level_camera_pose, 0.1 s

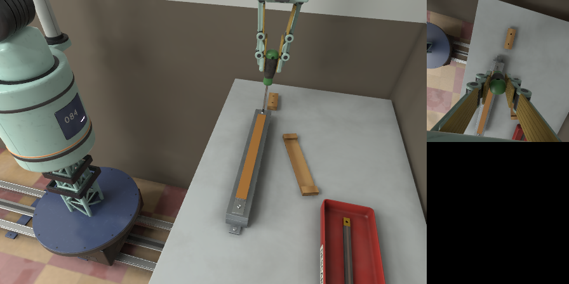R 153 382 726, -1 100 0, 99 1 -14, 32. Camera 600, 0 68 73, 100 1 0
R538595431499600500599501486032

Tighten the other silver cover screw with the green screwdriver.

R538596431500600500588500452000
